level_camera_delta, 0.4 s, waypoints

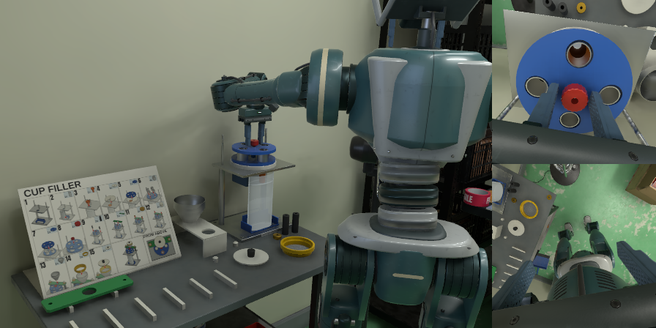R 454 31 1342, 0 100 0, 98 0 -19, 110. L 40 388 1653, 0 100 0, -84 0 -55, 42. Base. Camera 705, 1 27 96, 100 -3 0

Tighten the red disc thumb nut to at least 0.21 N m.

R500500500 L500500500500390500500 B500500500
